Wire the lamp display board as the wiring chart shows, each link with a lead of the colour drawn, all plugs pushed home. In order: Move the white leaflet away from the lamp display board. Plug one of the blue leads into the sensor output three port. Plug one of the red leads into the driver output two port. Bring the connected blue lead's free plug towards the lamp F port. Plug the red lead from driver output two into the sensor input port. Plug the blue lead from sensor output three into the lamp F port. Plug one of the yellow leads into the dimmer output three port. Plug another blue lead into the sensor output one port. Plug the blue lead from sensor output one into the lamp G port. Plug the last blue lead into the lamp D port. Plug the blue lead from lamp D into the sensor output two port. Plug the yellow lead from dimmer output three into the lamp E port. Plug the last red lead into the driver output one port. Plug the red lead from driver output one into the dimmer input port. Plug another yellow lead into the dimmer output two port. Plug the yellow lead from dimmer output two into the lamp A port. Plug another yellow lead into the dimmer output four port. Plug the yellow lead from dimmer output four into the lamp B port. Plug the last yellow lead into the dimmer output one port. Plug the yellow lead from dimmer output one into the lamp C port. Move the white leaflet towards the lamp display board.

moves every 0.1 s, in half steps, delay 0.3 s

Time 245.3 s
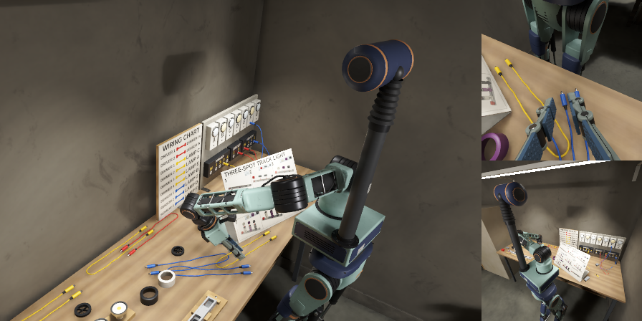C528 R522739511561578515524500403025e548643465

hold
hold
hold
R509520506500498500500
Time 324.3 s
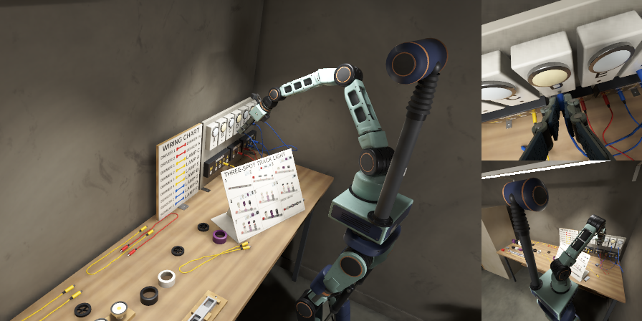C528 R522697690451582528550500587011e618599622

R477498512
hold
R482496509
hold
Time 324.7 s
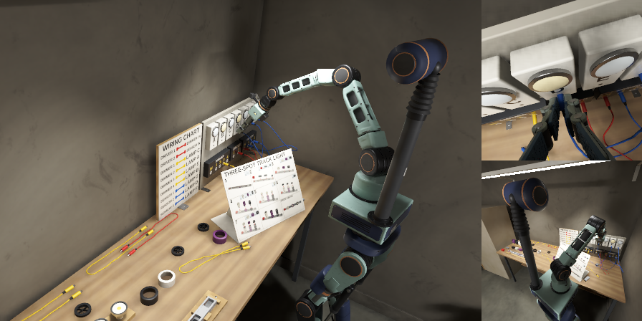C528 R521697691451583528550500587011e617600623

hold
R491498504
R498500500503500505514
R498500500
R498500500
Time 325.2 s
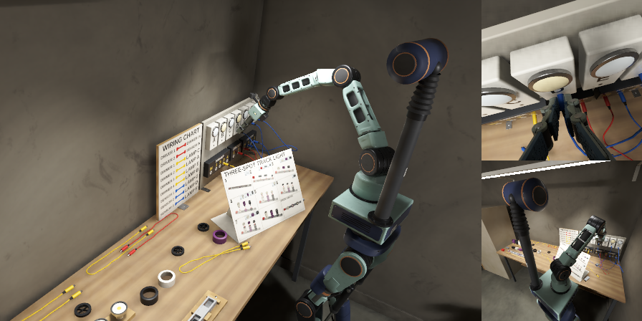C528 R521697691451582528550500587011e617600623

R500502500500500500500
R504498499
R514480492
R523462486
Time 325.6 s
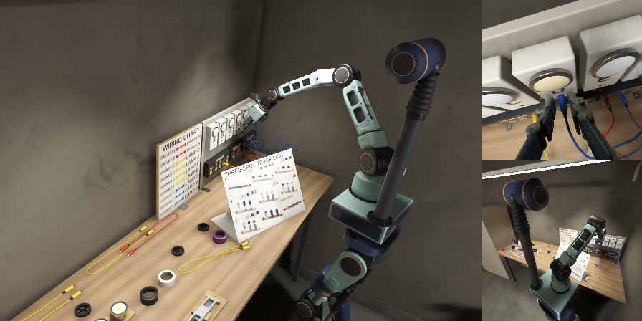C528 R521697691450581529549500587025e617599623

R529454477500494498500
R530462469499488496500
R519488463497476495500e541494508
R506514456495466493500e531514528
